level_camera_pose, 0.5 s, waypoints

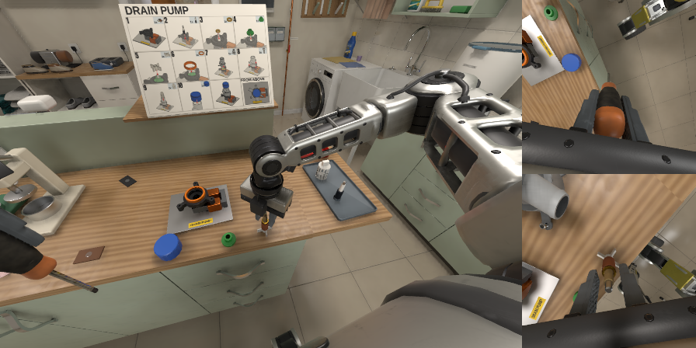R 11 406 252, 0 100 0, 87 0 -49, 29. L -270 185 74, 2 100 -2, -38 -1 -93, 29. Base. Head -20 44. Camera 472, 0 69 72, 100 0 0
R503602313500600500587500451029 L432546269502600498462499407029 B500500500 E500500

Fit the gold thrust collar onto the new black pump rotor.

R503602313500600500587500451000 L432546269502600498462499407000 E501500
